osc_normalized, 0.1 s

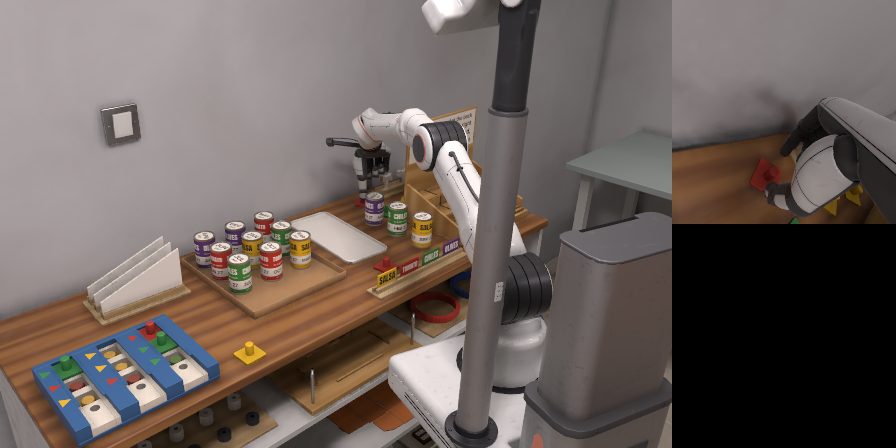R 918 -134 53, 7 -4 -100, 86 -50 8, 28, tips 21 32 177, 21 101 178, 9 62 105, -14 57 94, -31 55 84. Base. Camera -713 709 820, 82 -38 -44, -42 -91 0

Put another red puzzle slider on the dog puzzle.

[-0.003, -0.002, -0.024, 0.000, 0.000, 0.000, 0.64, 0.002, 0.028, 0.000, -0.002, -0.011, -0.002, 0.000, 0.000, 0.000, 0.000, 0.000, 0.000, 0.000, 0.000, 0.000, 0.000, 0.000, 0.000]
